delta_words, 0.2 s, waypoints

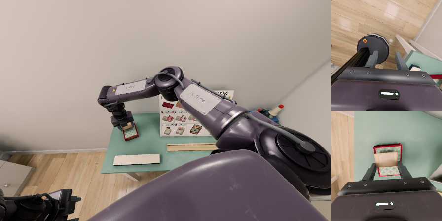R -244 619 351, 0 100 0, 92 0 40, 61. L -340 563 -37, 0 100 0, -30 0 95, 50. Base. Head -29 52. Camera 1482, 0 79 62, 100 0 0

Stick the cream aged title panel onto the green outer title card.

R right 1 away 1 tipaway 0 close 6 L right 0 B500500500 E501500
